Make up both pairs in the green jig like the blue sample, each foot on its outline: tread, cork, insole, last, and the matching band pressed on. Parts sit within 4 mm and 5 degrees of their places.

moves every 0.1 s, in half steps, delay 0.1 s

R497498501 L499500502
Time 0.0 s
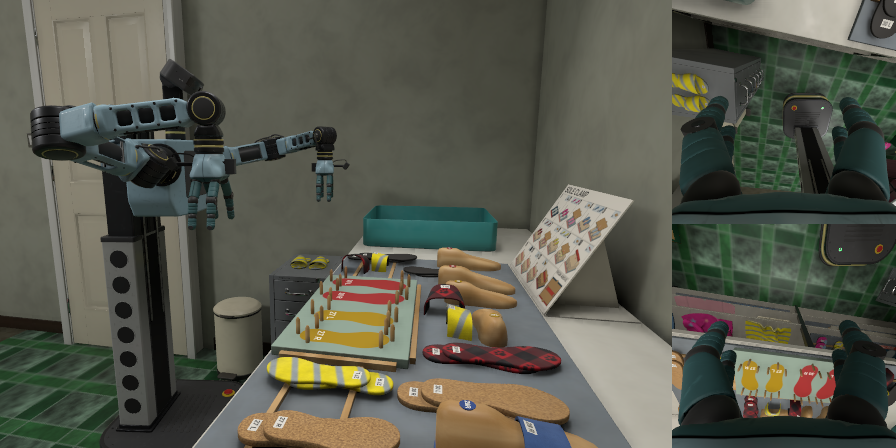C510 R435534466500600500505500600112t519434631i519566631m481566631r481434631e359490466 L489541637500600500495500400111t519566631i519434631m481434631r481566631e433497688

R499498502500498500500
R502502501501492498500
R509506501504482498500
R517512499508468495500e518528490
R525516497510454495500e530540486
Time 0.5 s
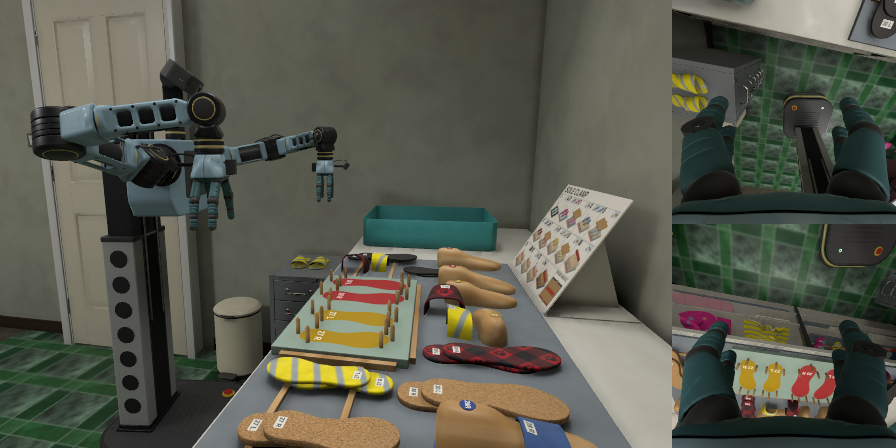C510 R435534466500600501501499600112t519434631i519566631m481566631r481434631e359491466 L489541637500600500495500400111t519566631i519434631m481434631r481566631e434497688

R537522497514438492500e541552483 L497498501
R549528500514422490500e550556484
R560532506515408488500e561560486
R570536515514396485500e576560491
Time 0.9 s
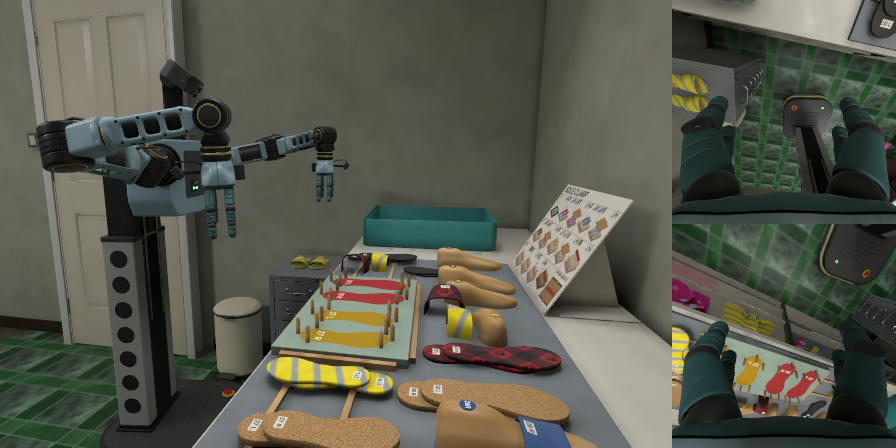C510 R441538466502600509469492595112t519434631i519566631m481566631r481434631e365498463 L489541637500600500495500400111t519566631i519434631m481434631r481566631e433497688

R580536523512384481500e589558496
R588534533510374480500e598554504 Le502500497
R595528545506366478500e609542511
R600518555503360476500e616530522
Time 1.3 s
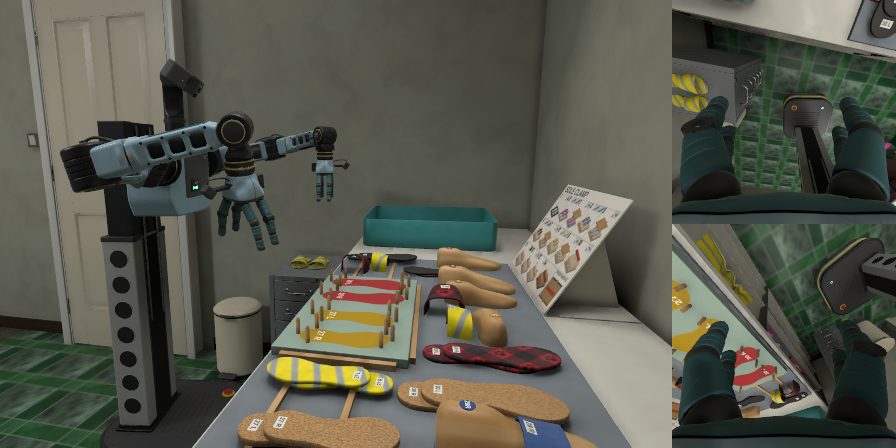C510 R454544469502598519418491557112t519434631i519566631m481566631r481434631e378508462 L489541637500600500495500400111t519566631i519434631m481434631r481566631e433497688

R602508559500358474500e619516532
R605498558497360475500e616504541
R603490554493366477500e615492550
R600480548489374477500e609476556 Le501500498
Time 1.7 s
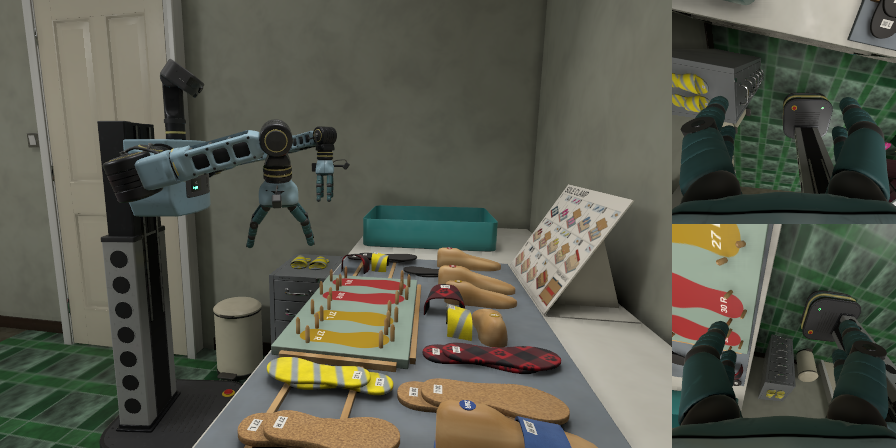C510 R471547477498598521402502480112t519434631i519566631m481566631r481434631e397512466 L489541637500600500495500400111t519566631i519434631m481434631r481566631e433497688

R594472542485384479500e597466560 Le501500498
R585462534484394481500e582460561
R572456528482406484500e572456559
R559454522482418487500e562458555
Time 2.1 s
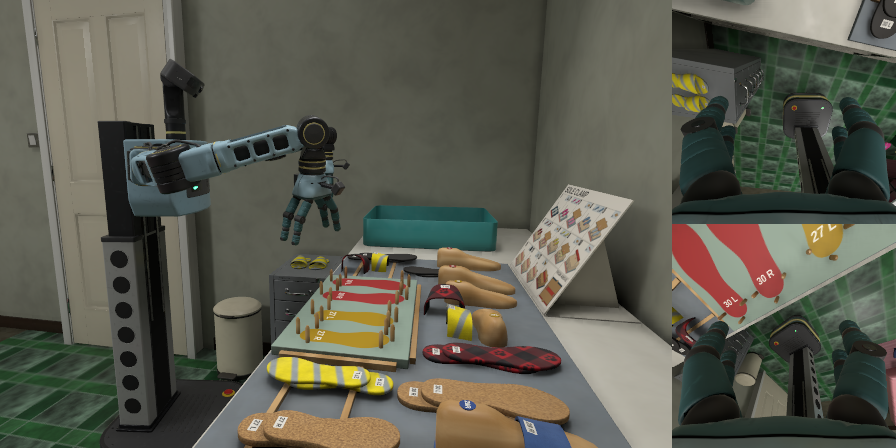C510 R487543484497599514438509422112t519434631i519566631m481566631r481434631e414507476 L489541637500600500495500400111t519566631i519434631m481434631r481566631e433497689

R547456520482432491500e548462551
R534462514485448493500e536470541
R523470509489462495500e523476531
R513480506493478496500
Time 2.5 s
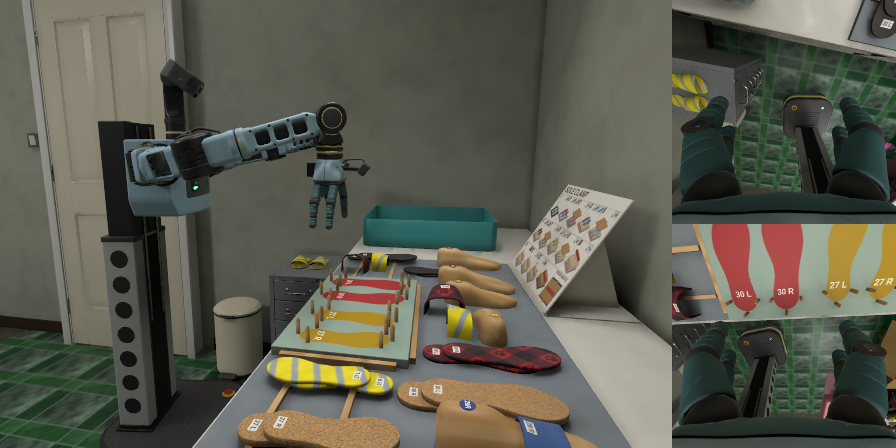C510 R496536487498600503476503403112t519434631i519566631m481566631r481434631e423501484 L489541637500600500495500400111t519566631i519434631m481434631r481566631e433497689

hold
hold
hold
hold
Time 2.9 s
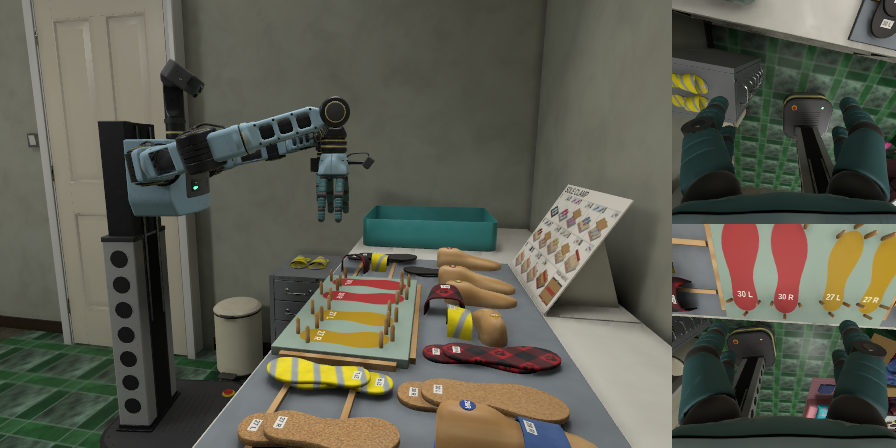C510 R498534488500600500486500401112t519434631i519566631m481566631r481434631e424499486 L489541637500600500495500400111t519566631i519434631m481434631r481566631e433497689

hold
hold
R494498501
hold
R494498501
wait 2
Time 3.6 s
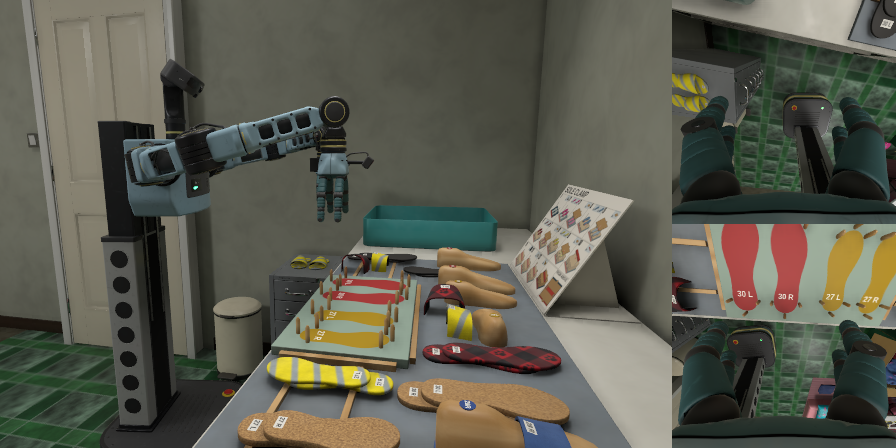C510 R498534488500600500486500401112t519434631i519566631m481566631r481434631e424499485 L489541637500600500495500400111t519566631i519434631m481434631r481566631e433497689

hold
B502497500
B506491499
B511483499
B516475499
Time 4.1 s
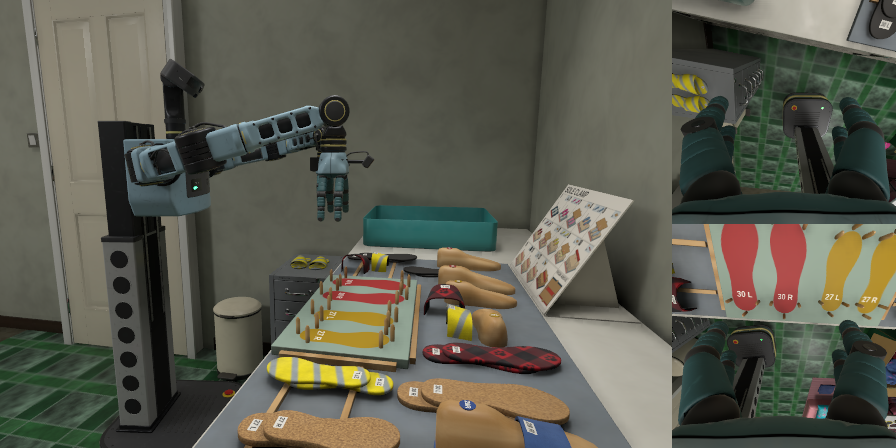C510 R498533487500600500486500401112t519434631i519566631m481566631r481434631e425499484 L490541636500600500495500400111t519566631i519434631m481434631r481566631e434497687

B521467498
B525461498
B528456498
B531451497
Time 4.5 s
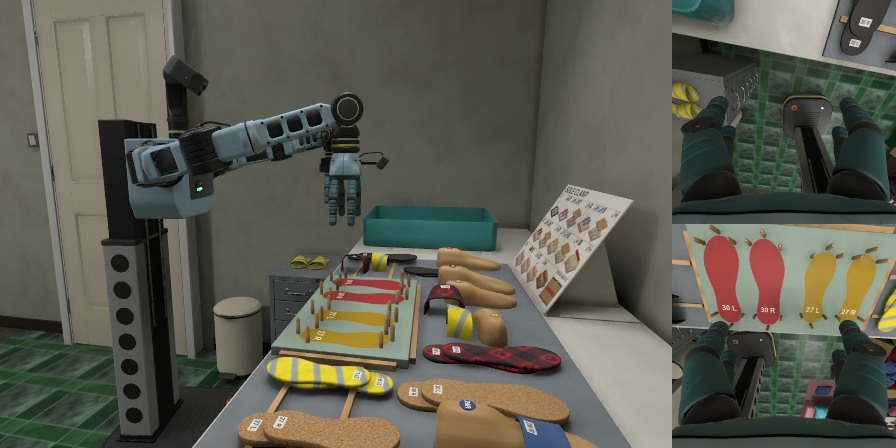C510 R506534472500600500485500401112t519434631i519566631m481566631r481434631e432499470 L498541621500600500494500400111t519566631i519434631m481434631r481566631e443497673

B534447497
R497500498 B536444497
B537442497
B537440496
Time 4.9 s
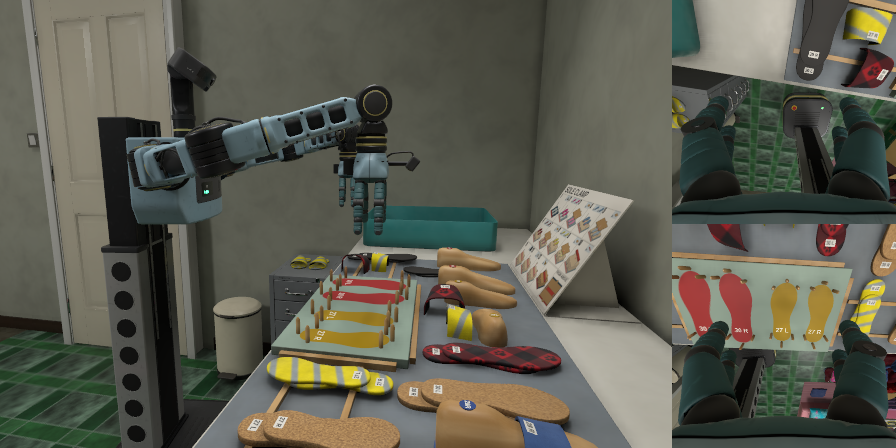C510 R518534448500600500484500401112t519434631i519566631m481566631r481434631e444499446 L511541597500600500494500400111t519566631i519434631m481434631r481566631e456497649

B537441497
B537443497
B535445497
B533448497
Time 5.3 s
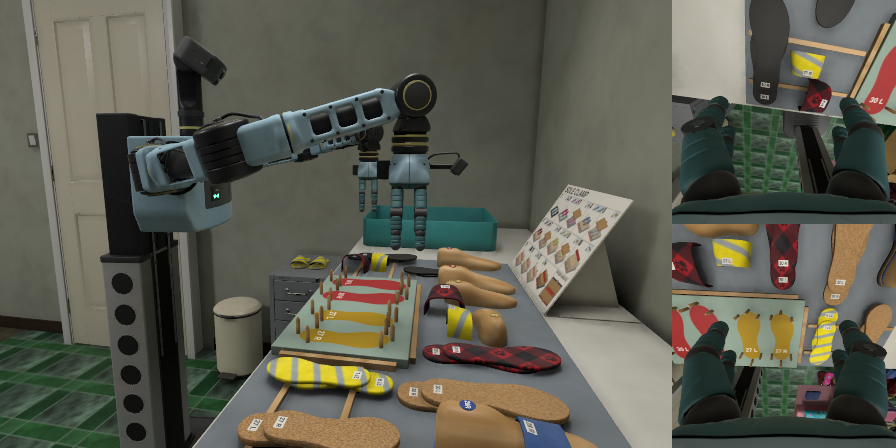C510 R531534419500600500483500401112t519434631i519566631m481566631r481434631e457499419 L526541568500600500493500400111t519566631i519434631m481434631r481566631e472497622

B530453497
B527458497
B523464498
B519470499
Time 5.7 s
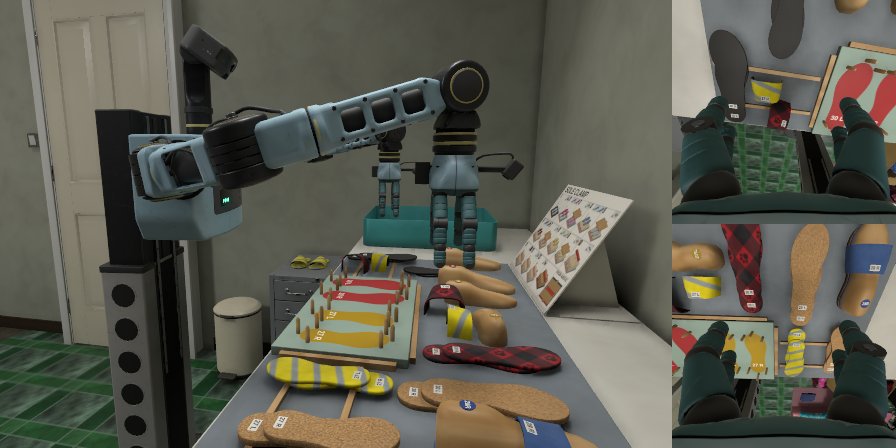C510 R542534396500600501482501402112t519434631i519566631m481566631r481434631e468499396 L538541545500600500492500400111t519566631i519434631m481434631r481566631e484497600

B514478499
B509486499
B504494499
hold
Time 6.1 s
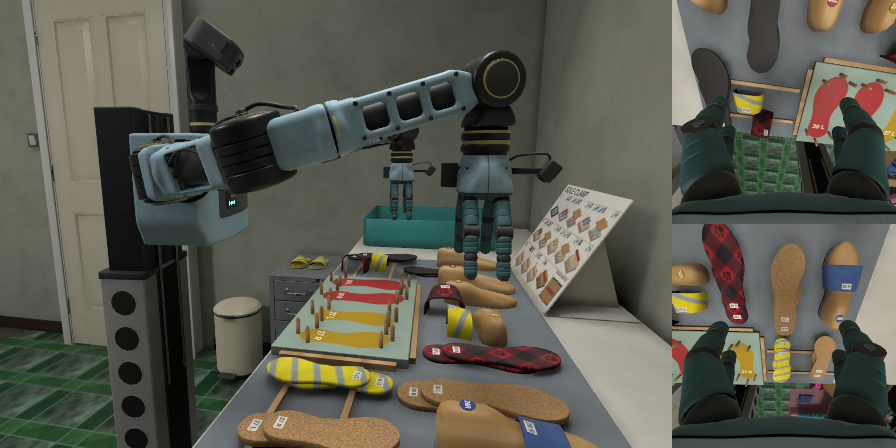C510 R548534385500600501482501402112t519434631i519566631m481566631r481434631e473499386 L544541534500600500491500400111t519566631i519434631m481434631r481566631e490497589

hold
hold
hold
hold
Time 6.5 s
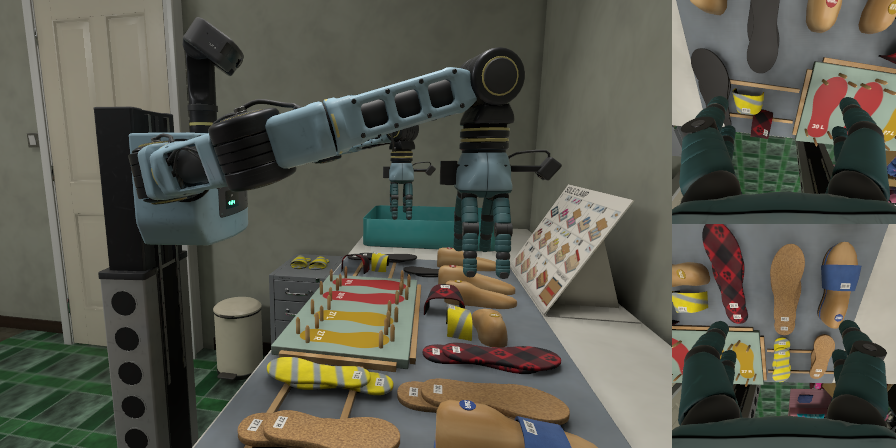C510 R547534386500600500482500402112t519434631i519566631m481566631r481434631e473499385 L544541535500600500491500400111t519566631i519434631m481434631r481566631e490497588

hold
hold
hold
hold
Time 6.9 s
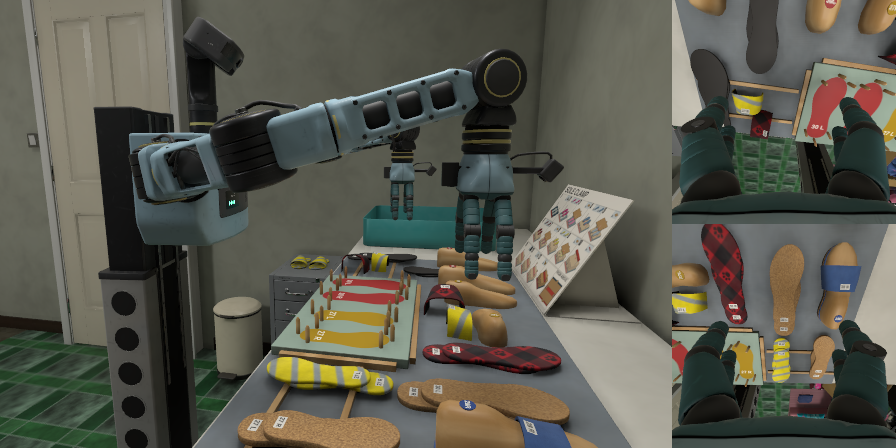C510 R547534385500600500482500402112t519434631i519566631m481566631r481434631e473499385 L544541534500600500491500400111t519566631i519434631m481434631r481566631e490497588

L495506516500502500500t500498500i500502500m500502500r500497500
L491514534500504500500t500488500i500512500m500512500r500488500
L486528564500508500500t500488500i500512500m500512500r500488500
L482538590500510500500t500489500i500511500m500511500r500489500
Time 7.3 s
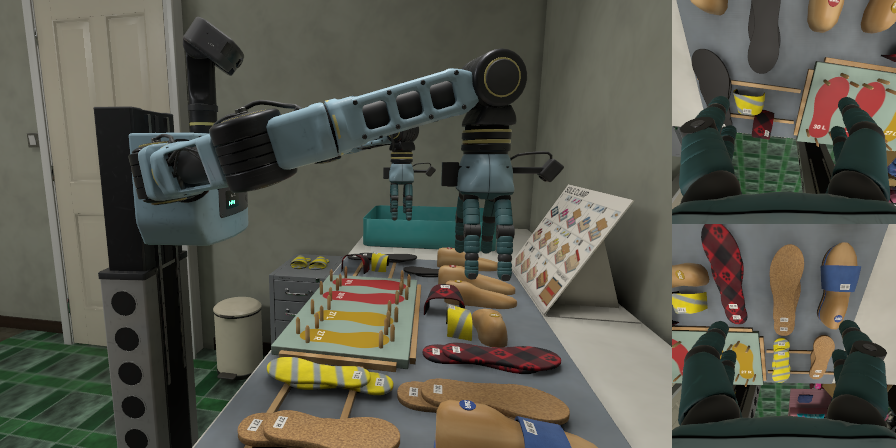C510 R547534385500600500482500402112t519434631i519566631m481566631r481434631e473499385 L544542536500600500490500400109t519563631i519437631m481437631r481563631e489497590

L476546610500512500500t500489500i500511500m500511500r500489500
L475552621500514500500t500489500i500511500m500511500r500489500
L474554622500516500500t500489500i500511500m500511500r500489500
L475554623500516500500t500489500i500511500m500511500r500489500
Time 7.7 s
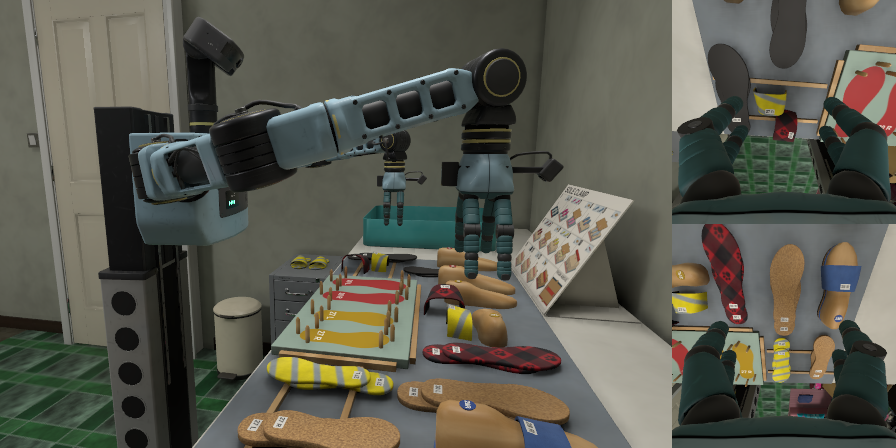C510 R547534385500600500482500402112t519434631i519566631m481566631r481434631e473499385 L541549552500600500484500401080t519547631i519451632m481451632r481549631e481502600

L474556618500514500500t500490500i500511500m500511500r500489500
L476556610502512501500t500496500i500504500m500504500r500496500
L481554584502510501500t500496500i500504500m500504500r500496500
L486550560i500503499m500503499r500497499
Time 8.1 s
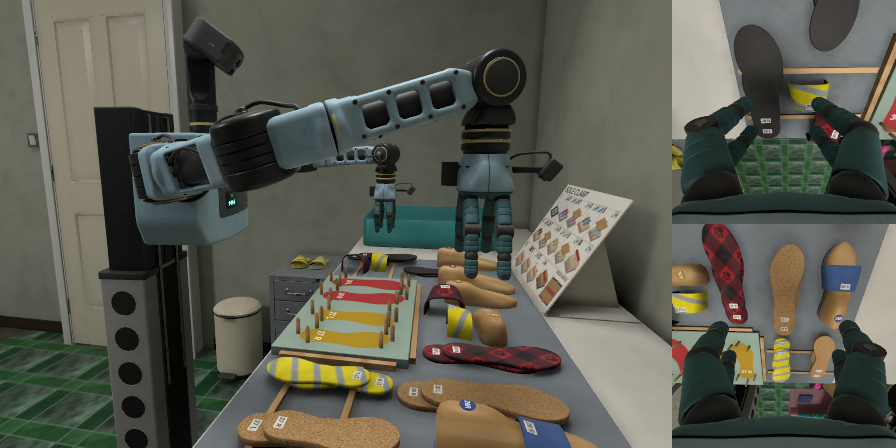C510 R547534385500600500482500402112t519434631i519566631m481566631r481434631e473499385 L537557570500600499476499403058t519536631i519462632m481462632r481538631e469506609

L493540531501504498500t500490498i500514498m500514498r500486498
L496530514t500496499i500505499m500505499r500495499
L498518503t500501500i500501500m500501500r500500501
L497510501i500496501m500496501r500504501
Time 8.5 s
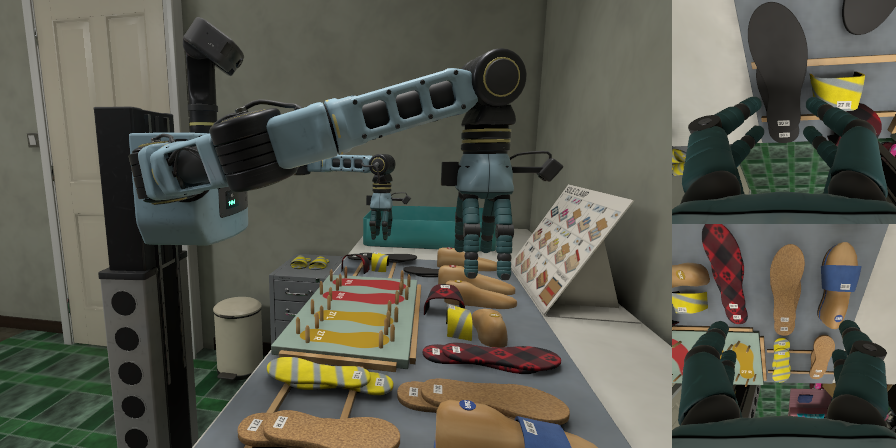C510 R547534385500600500482500402112t519434631i519566631m481566631r481434631e473499385 L536566580500600500472500404042t519529630i519470630m481470630r481529630e465508611

hold
hold
Li500499500m500499500
hold
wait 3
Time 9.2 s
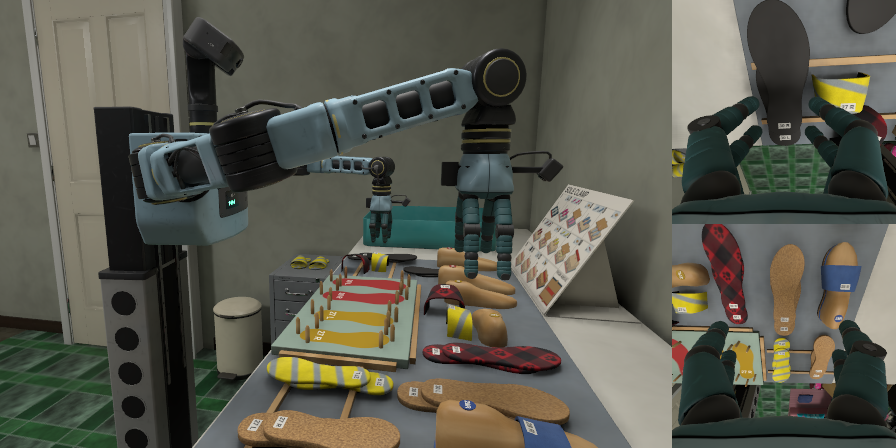C510 R547534385500600500482500402112t519434631i519566631m481566631r481434631e473499385 L536567580500600500472500404050t519533631i519466631m481466631r481533631e465508611

L496498500
hold
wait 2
L498522499
L499546497
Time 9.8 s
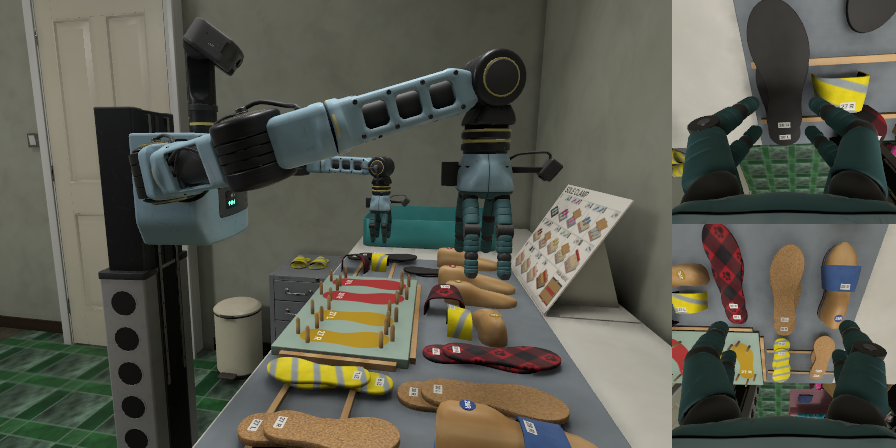C510 R547534385500600500482500402112t519434631i519566631m481566631r481434631e473499385 L535567580500600500472500404050t519533631i519466631m481466631r481533631e465508612

L499564497
L499566497e512506496
L498554499
L498536499t500494500i500506500m500506500r500495500
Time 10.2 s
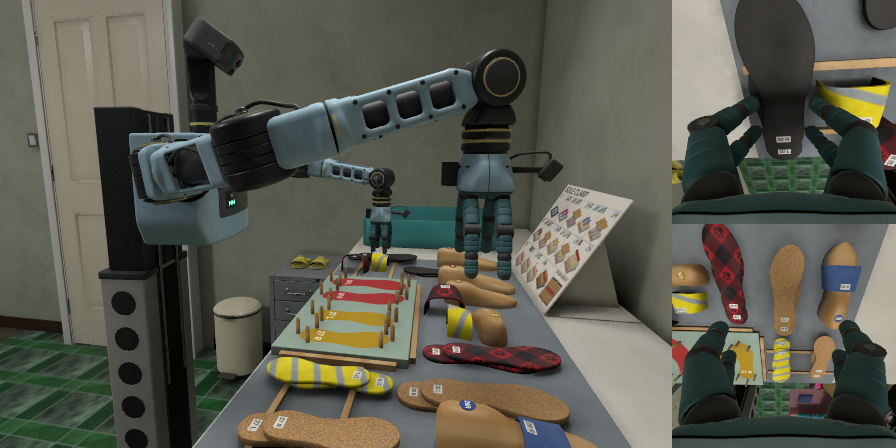C510 R547534385500600500482500402112t519434631i519566631m481566631r481434631e473499385 L536577580500600500472500404050t519533631i519466631m481466631r481533631e466510611

L497518501t500490500i500510500m500510500
L497508501t500495500i500505500m500505500r500495500
Lt500495500i500505500m500505500r500495500
Lt500499500i500501500m500505500r500494500
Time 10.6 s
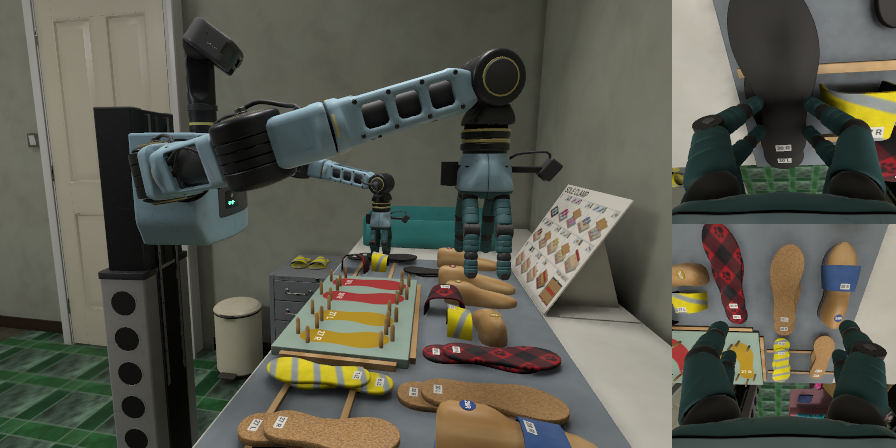C510 R547534385500600500482500402112t519434631i519566631m481566631r481434631e473499385 L536580580501600500472500404040t519527631i519471631m481471631r481529631e467510611

hold
Lt500495498i500508498m500507498r500493498
Lt500487496i500521494m500519494r500481494
Lt500479493i500532488m500530488r500470488
Lt500477492i500535486m500533486r500468486
hold
Lr500469487
hold
L497504501499500502500
L497502501
L497498501
L497492501
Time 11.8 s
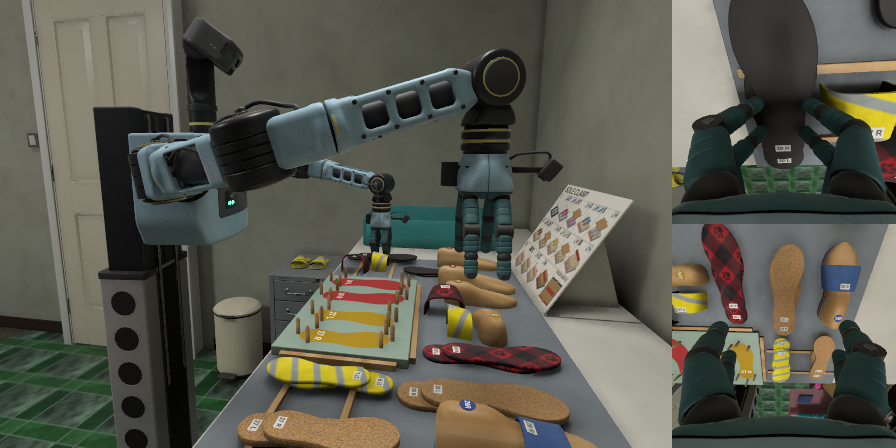C510 R547534385500600500482500402112t519434631i519566631m481566631r481434631e473499386 L536580580500600500472500404038t518526631i519471631m481473631r481525631e467510611

L497476501
L498454496
L493424484
L489400465
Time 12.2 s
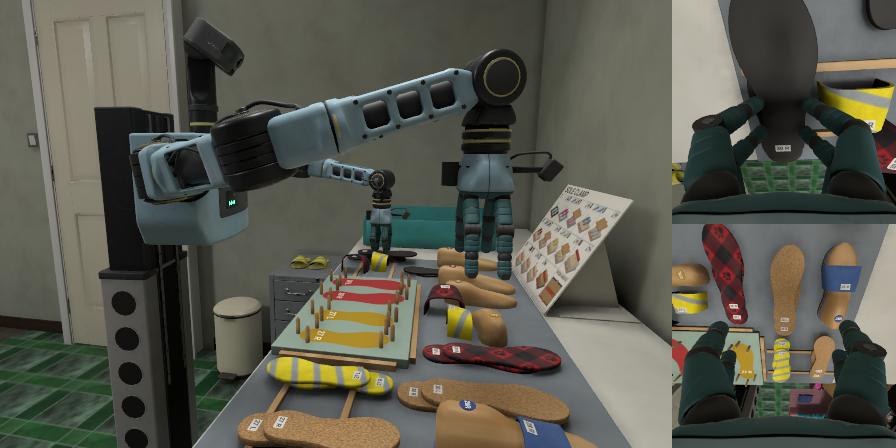C510 R547534385500600500482500402112t519434631i519566631m481566631r481434631e473499385 L536576579500600500472500404038t518526631i519471631m481473631r481525631e466510611

L481396432
L473406396
L464430367
L459454350
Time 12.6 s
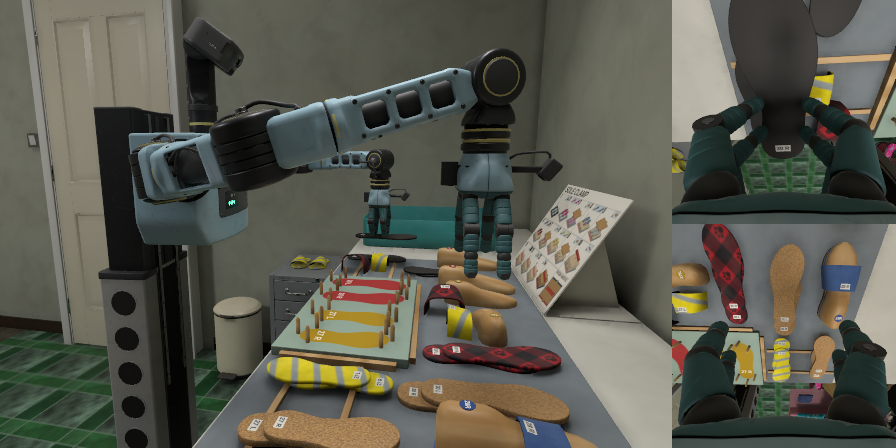C510 R547534385500600500482500402112t519434631i519566631m481566631r481434631e473499385 L533560568500600500473500404038t518526631i519471631m481473631r481525631e467507610

L457478342e567482452
L456494339e574482442
L455504338
L453508337
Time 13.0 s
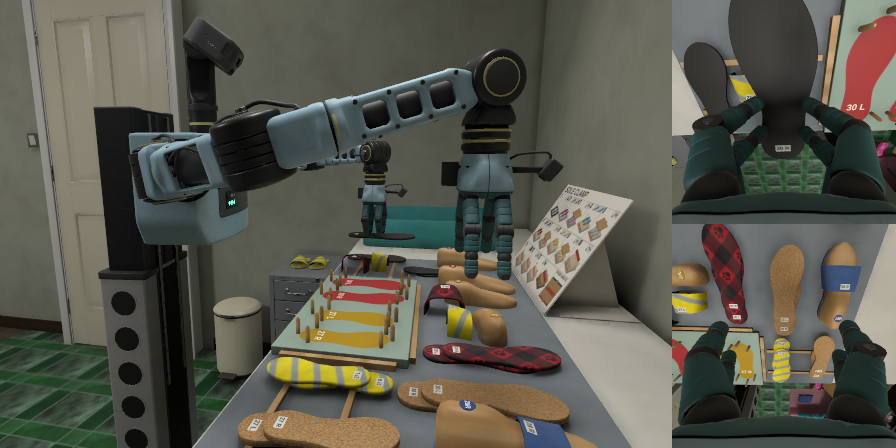C510 R547534385500600500482500402112t519434631i519566631m481566631r481434631e473499385 L526556542500600500472500404038t518526631i519471631m481473631r481525631e477504604

L454510335
L454510335
L456510336
L455510338e566494371
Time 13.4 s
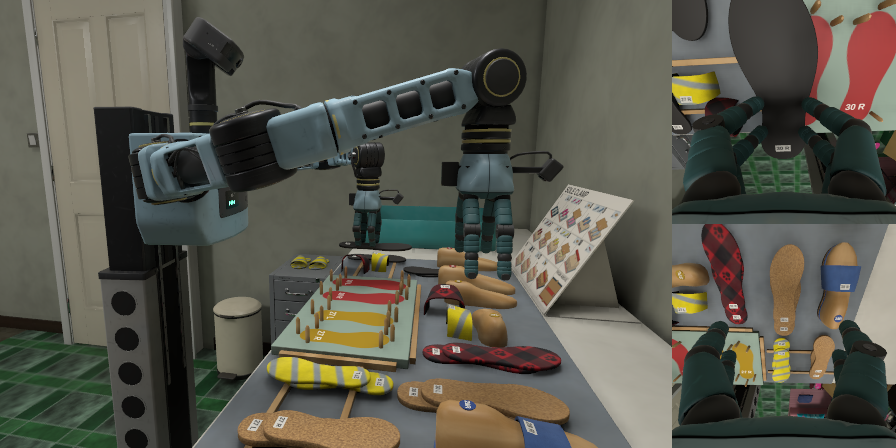C510 R547534385500600500482500402112t519434631i519566631m481566631r481434631e473499385 L519558515500600501473501404038t518526631i519471631m481473631r481525631e491502589

L457512346498498499500
L459514362
L467524390
L475530423
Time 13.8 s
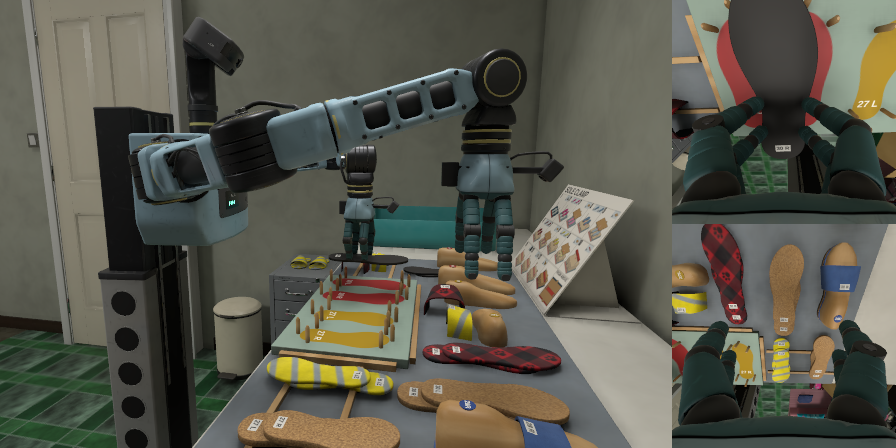C510 R547534385500600500482500402112t519434631i519566631m481566631r481434631e473499385 L513560491500600501473501404038t518526631i519471631m481473631r481525631e500501568

L485532456497500501500
L491528480
L496520495
hold
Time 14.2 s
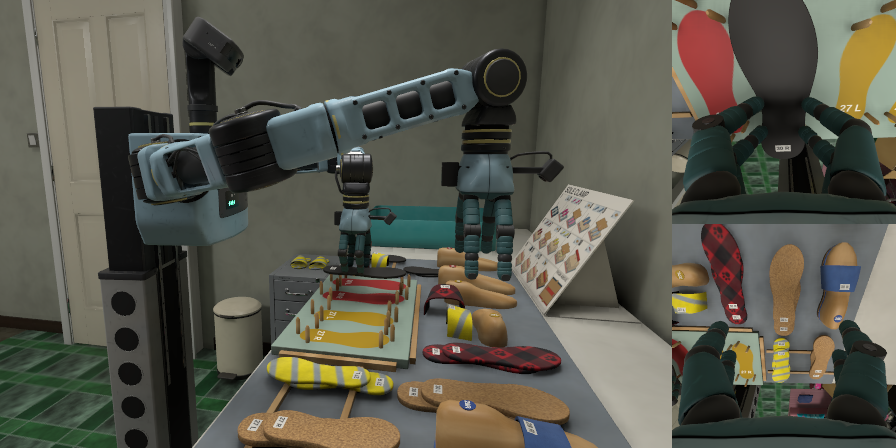C510 R547534385500600500482500402112t519434631i519566631m481566631r481434631e473499385 L511565483500600501473500404038t518526631i519471631m481473631r481525631e502504559

L497506501
hold
hold
hold
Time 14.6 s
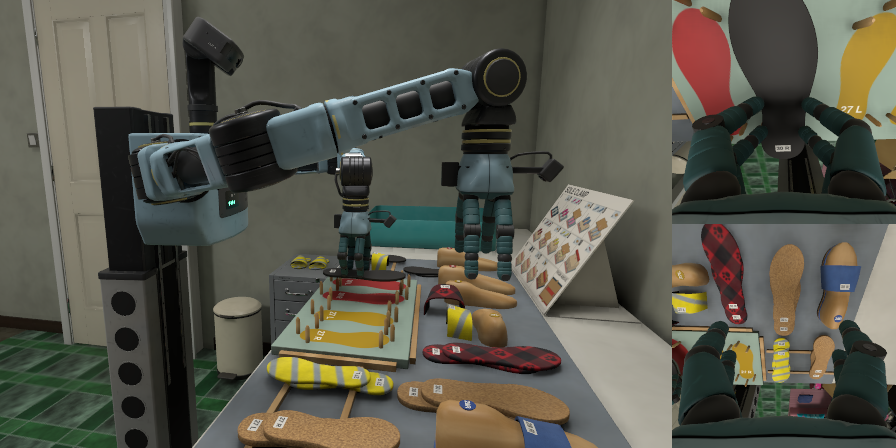C510 R547534385500600500482500402112t519434631i519566631m481566631r481434631e473499385 L510566483500600500473500404038t518526631i519471631m481473631r481525631e502505559

hold
hold
L498498503
L500498504
hold
hold
L498500503
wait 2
L493508503
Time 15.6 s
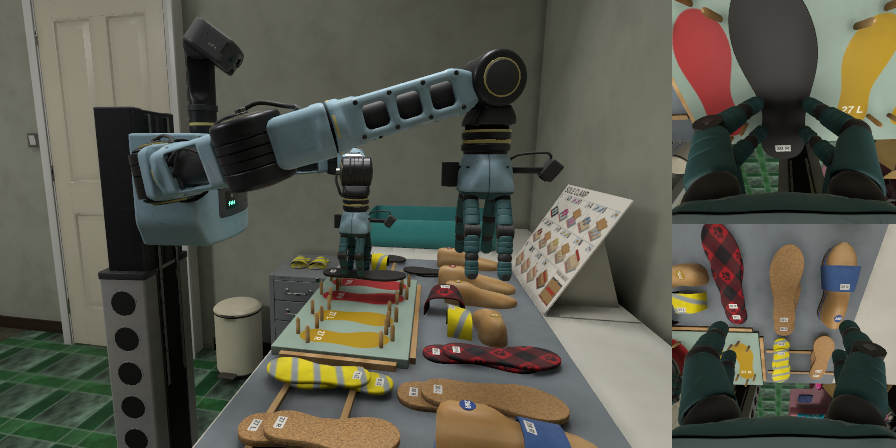C510 R547534385500600500482500402112t519434631i519566631m481566631r481434631e473499385 L511566483500600500473500404038t518526631i519471631m481473631r481525631e502505559

L493518503501502498500
L493534503
L495546504
L496550502
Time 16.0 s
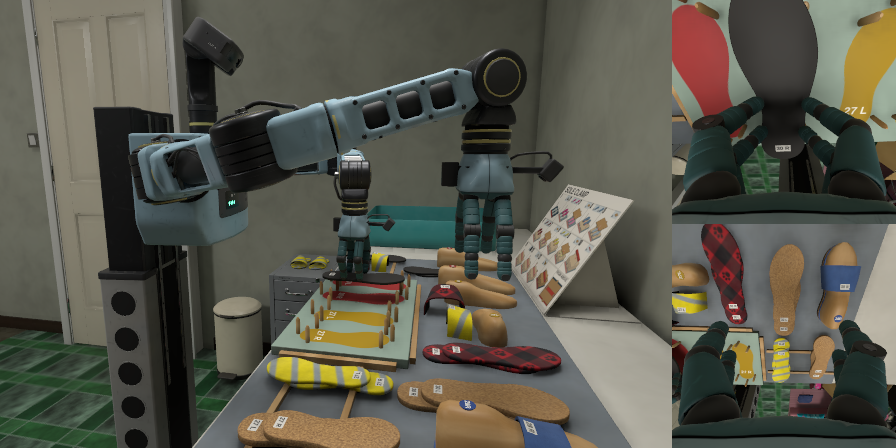C510 R547534385500600500482500402112t519434631i519566631m481566631r481434631e473499385 L510569483500600501473501404038t518526631i519471631m481473631r481525631e502506559

L496548502498500499500
L499538502
L499528502
L499518502
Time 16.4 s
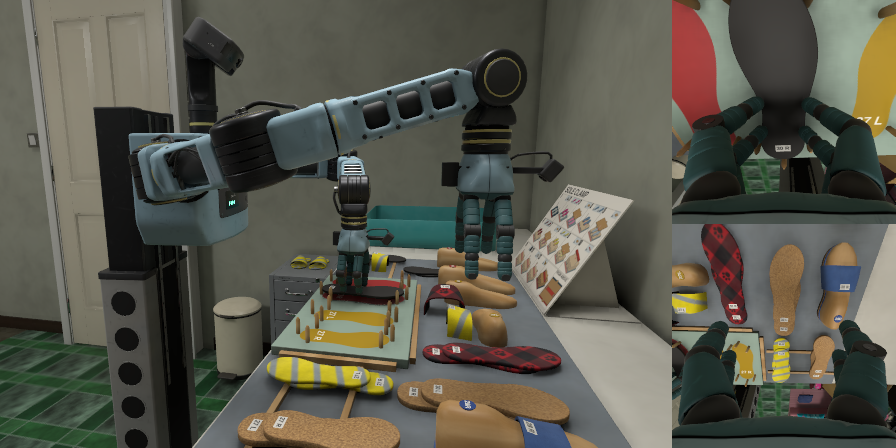C510 R547534385500600500482500402112t519434631i519566631m481566631r481434631e473499385 L510577483500600500472501404038t518526631i519471631m481473631r481525631e503509559

Lt500479493i500534487m500532487
Lt500485495i500525491m500524491r500478492
L498496503t500498499i500509498m500507498r500495498
L497480505t500507500i500496500m500494500r500507500
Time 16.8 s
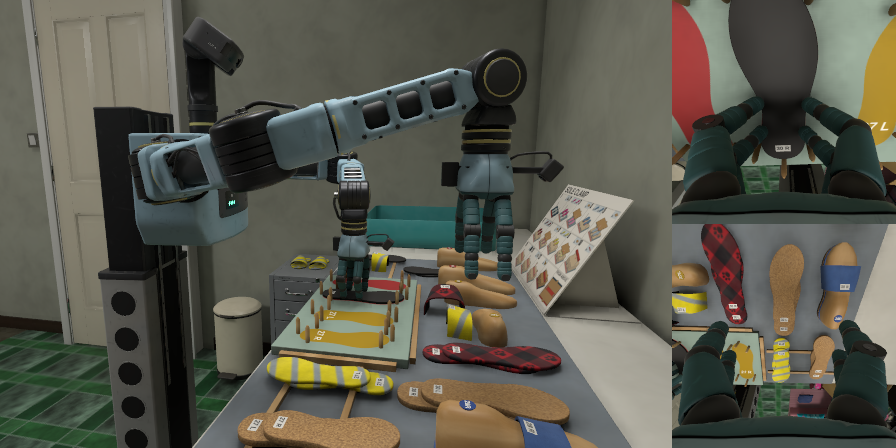C510 R547534385500600500482500402112t519434631i519566631m481566631r481434631e473499385 L510579483500600500472500404038t518526631i519471631m481473631r481525631e502511558

L499460513t500508500i500494500m500492500r500509500
L505440538t500509501i500493500m500490500r500510501
L511430570500498500500t500504500i500496500m500495500r500505500
L516438604500496500500t500501500r500502500
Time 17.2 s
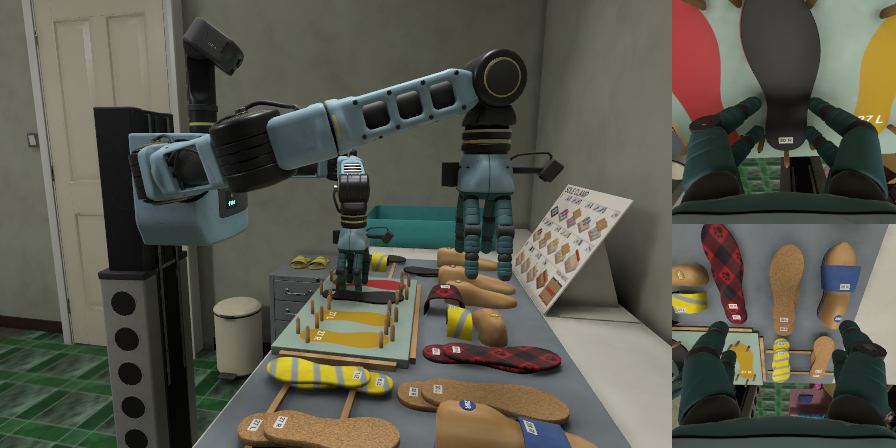C510 R547534385500600500482500402112t519434631i519566631m481566631r481434631e473499385 L510574485501600500472500404049t518533631i519468631m481468631r481532631e502508561

L520454630t500499500
L524470647502494501500r500499500
L525482654502494501500e435492624
L525490657502494501500e426494616
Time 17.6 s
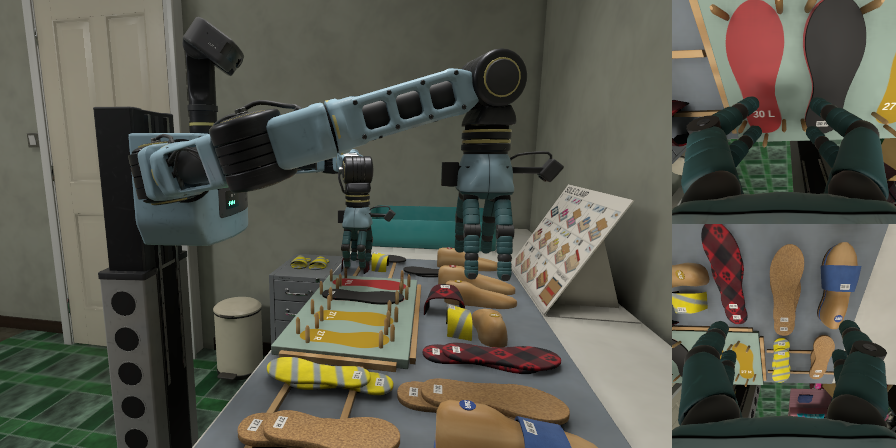C510 R547534385500600500482500402112t519434631i519566631m481566631r481434631e473499385 L514565504501600500474500403051t518534631i519466631m481466631r481534631e496505579

L524494658502494501500
L524496658502494501500
L524496658502494501500
L525496657502494501500
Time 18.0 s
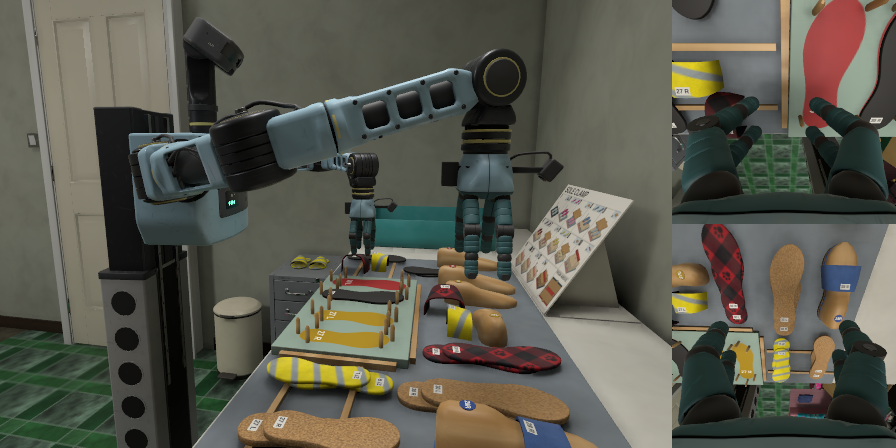C510 R547534385500600500482500402112t519434631i519566631m481566631r481434631e473499385 L518564530501600499478500402051t518534631i519466631m481466631r481534631e483504598

L525496657502494501500
L525496657502494501500
L524496656
L522498650503496499500
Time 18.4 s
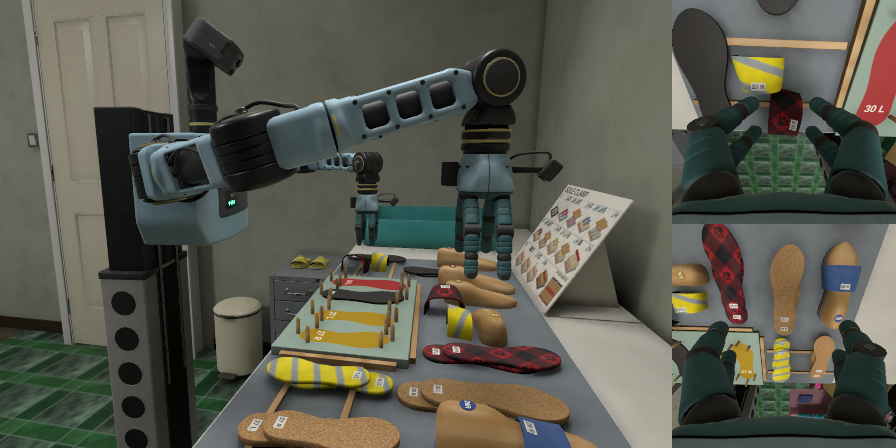C510 R547534385500600500482500402112t519434631i519566631m481566631r481434631e473499385 L523563555500600499481499402051t518534631i519466631m481466631r481534631e468506610

L521502638503494499500
L516514611
L510524582
L505528548
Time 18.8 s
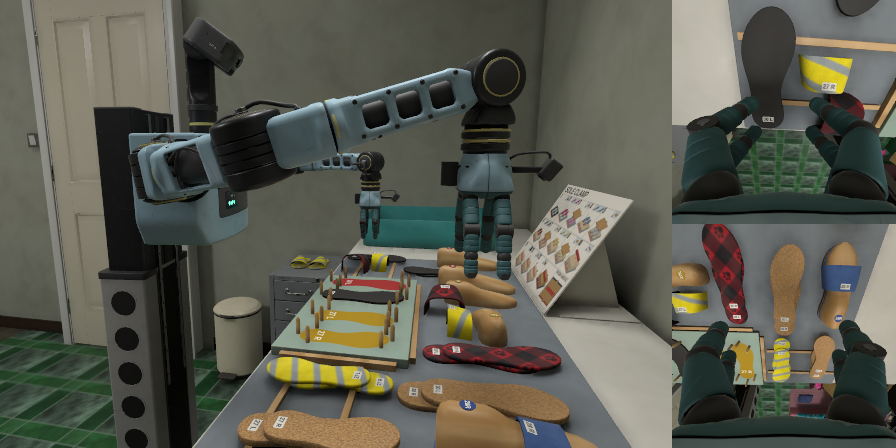C510 R547534385500600500482500402112t519434631i519566631m481566631r481434631e473499385 L527564578500600499484499401051t518534631i519466631m481466631r481534631e459508614

L501526522
L499518506
hold
L498504499
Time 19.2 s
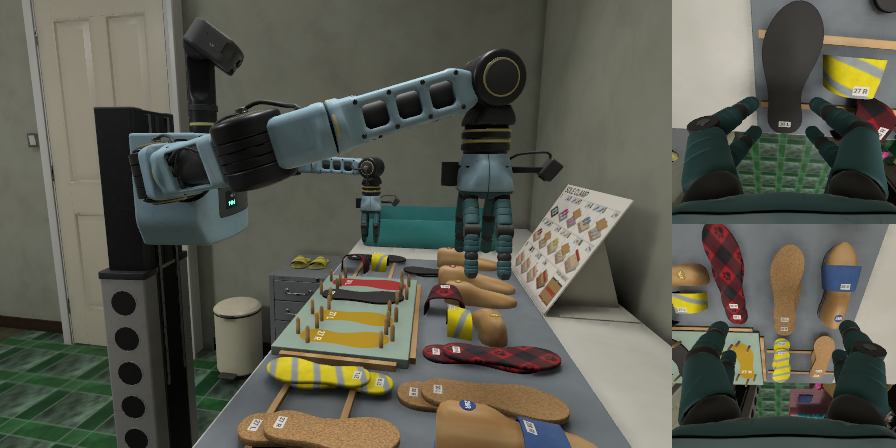C510 R547534385500600500482500402112t519434631i519566631m481566631r481434631e473499385 L528568584500600500484500401051t518534631i519466631m481466631r481534631e457509615

hold
L498500499
hold
hold
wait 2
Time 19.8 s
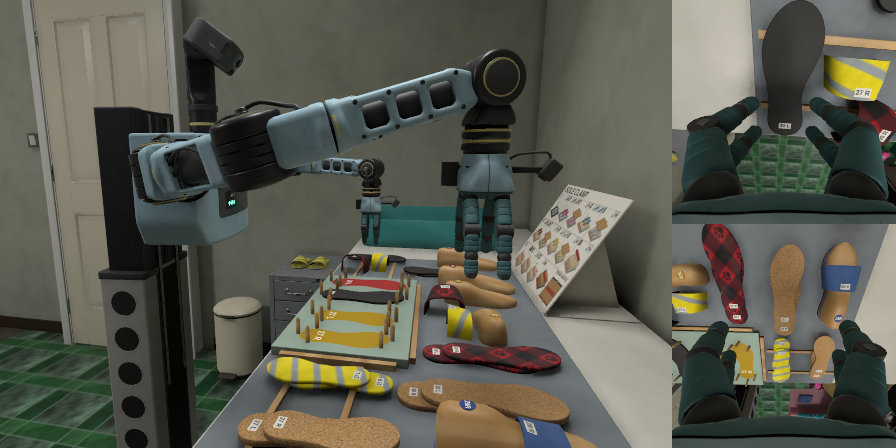C510 R547534385500600500482500402112t519434631i519566631m481566631r481434631e473499385 L528569584500600500484500401051t518534631i519466631m481466631r481534631e457509615

L498498499
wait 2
R497508501t500512500i500488500m500488500r500512500 L498522496
R498518499 L498546496
R500528500t500511500i500489500m500489500r500511500 L498566496
R501534498t500510499i500490499m500490499r500510499 L499568497498500499500
R500538500t500511500i500490500m500490500r500510500 L498554499
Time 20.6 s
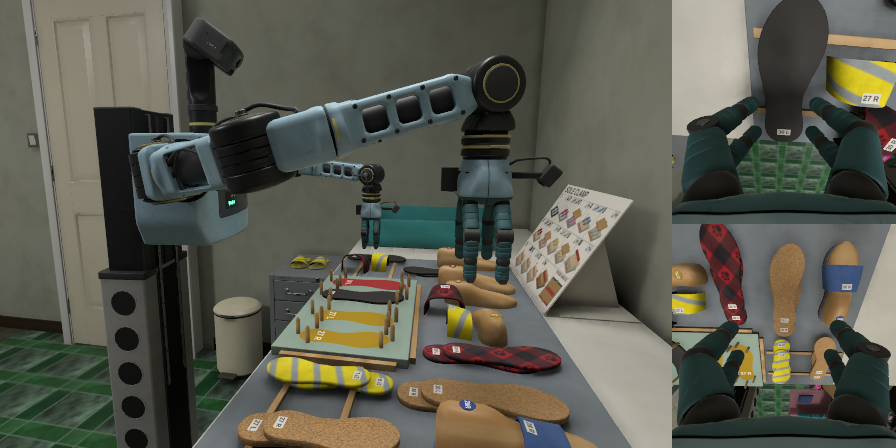C510 R547536385500600500482500402093t519446631i519555632m481555632r481445632e473500385 L528574583500600500484500401051t518534631i519466631m481466631r481534631e458510614

R500540500t500511500i500489500m500489500r500511500 L498536499t500494500i500506500m500506500r500494500
R500540500500498500500t500512500i500489500m500489500r500511500 L498518499t500498500i500503500m500503500r500497500
R501540498t500511500i500489500m500489500r500511500 Lt500491499i500514498m500514498r500486498
R501540498t500505500i500490500m500490500r500510500 Lt500495500i500505500m500505500r500495500
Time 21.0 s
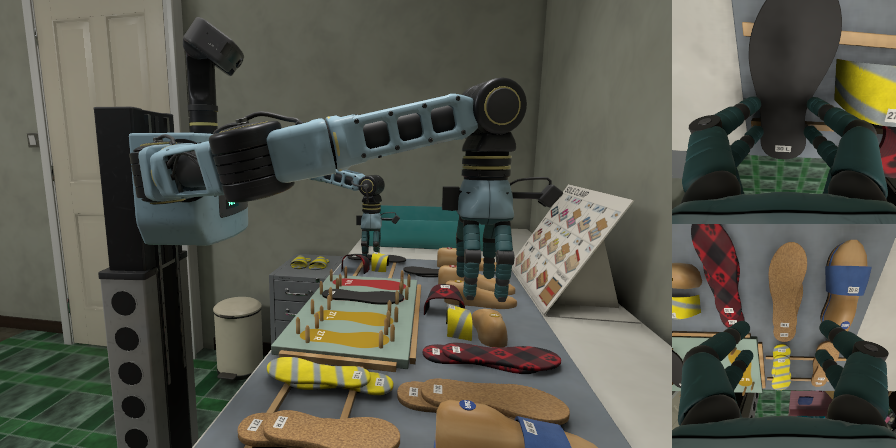C510 R548543385500600500482500402069t519459631i519544631m481544631r481456631e473503384 L528582583500600500484500401046t518531631i519469631m481468631r481531631e459511614

R503540499t500504500i500496500m500496500r500504500 Lr500495500
R502540501t500501500 Lt500498500i500503500m500502500r500498500
R502540501t500507499i500492499m500492499r500508499 Lt500490497i500516496m500515496r500485496
R502540501t500501500i500499500m500499500r500501500 L497500501t500482495i500528491m500527491r500474491
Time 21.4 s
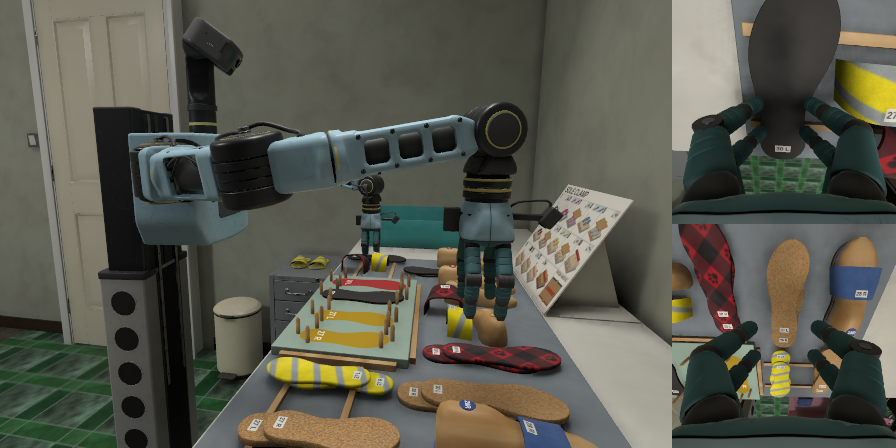C510 R549550385500600500483500402054t519465631i519536631m481536631r481464631e473506384 L528582583501600500484500401041t518528631i519471631m481472631r481526631e459511614

R502540501t500506499i500490498m500490498r500510498 L497492501t500478493i500534487m500533487r500469487
R503538499t500498500i500501500m500501500r500499500 L497476501i500533487
R500538500t500498500 L498454499
R501538498501498498500e504510500 L498424496e497480501
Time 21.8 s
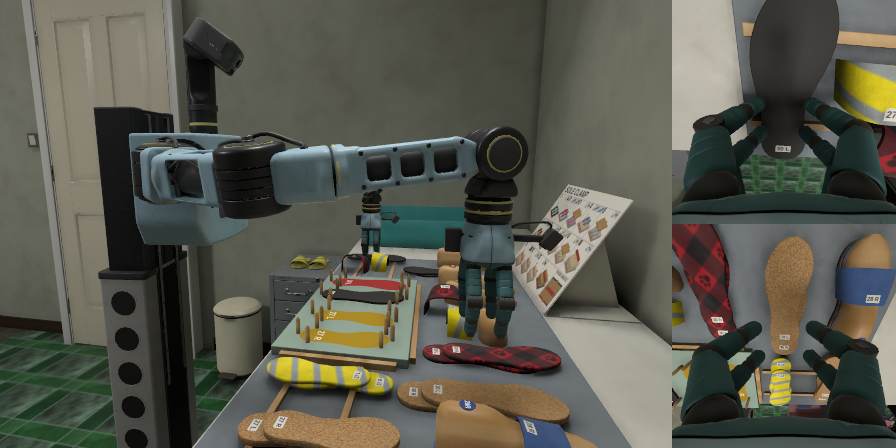C510 R549557385499600500483500402044t519470631i519530631m481530631r481470631e473509384 L528581583500600500484500401038t518528631i519473631m481473631r481525631e459511614

R500540500e502516504 L496398488
R501538498 L491386461
R500536500i500501500m500501500r500499500 L488390429
R498526499 L483412395
